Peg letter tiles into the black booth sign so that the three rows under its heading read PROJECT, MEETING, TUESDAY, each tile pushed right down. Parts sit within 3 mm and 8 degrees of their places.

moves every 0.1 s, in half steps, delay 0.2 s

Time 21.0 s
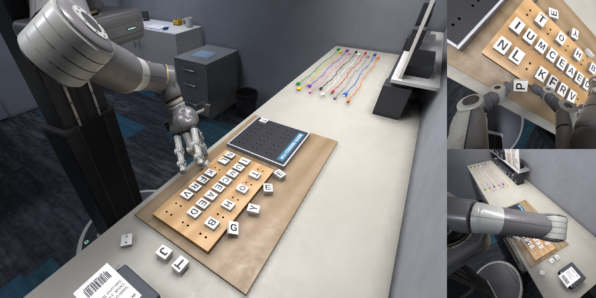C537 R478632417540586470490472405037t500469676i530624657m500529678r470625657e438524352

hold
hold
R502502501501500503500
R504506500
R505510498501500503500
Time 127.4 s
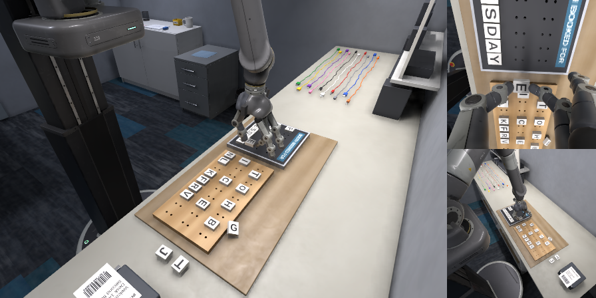C537 R523622430500600500581500441029t500472676i530599675m500525678r470595676e487462440

R559514593
R553518582
R542522567
R528524542
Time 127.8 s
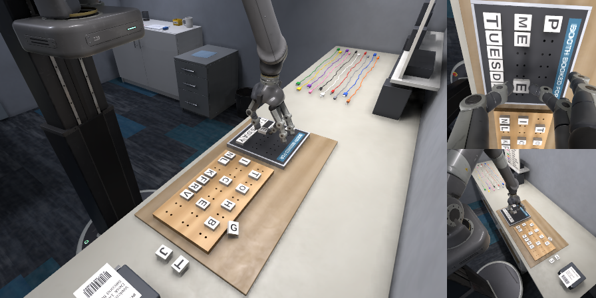C537 R536624451499600500581501441029t500472676i530599675m500525678r470595676e487470457

R515520521
R506510507
hold
R500498500501500498500
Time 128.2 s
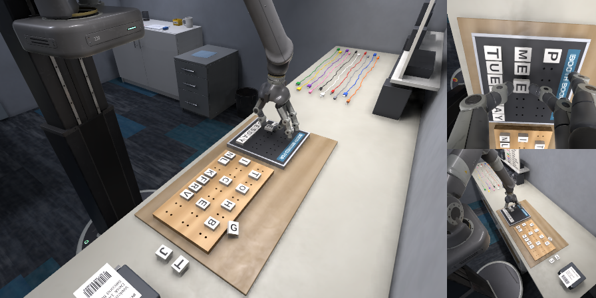C537 R543629462499600500581500441029t500472676i530599675m500525678r470595676e488478464

hold
R498500499
R498502499
R500506500
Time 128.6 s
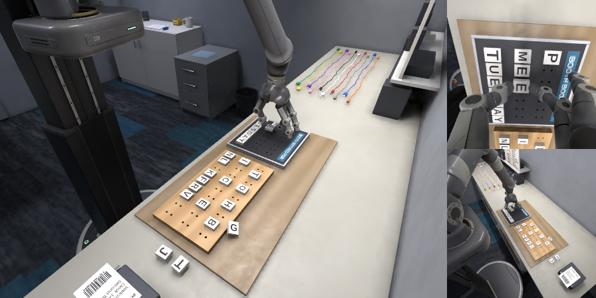C537 R543629462500600500581500441029t500472676i530599675m500525678r470595676e488478464

R500510500
R500512500
R500510500
R500510500
